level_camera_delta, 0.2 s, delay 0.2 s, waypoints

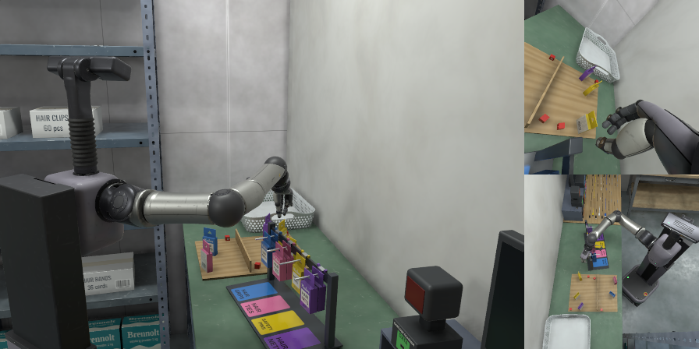R 66 483 1333, 0 100 0, 38 0 93, 14, tips 13 26 105, 20 53 106, 5 53 105, -8 34 55. Base. Camera 721, 0 26 97, 100 -1 0

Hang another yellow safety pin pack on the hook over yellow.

R520525538500565500501t499499500i500500500m502500500r500500500 B500500500
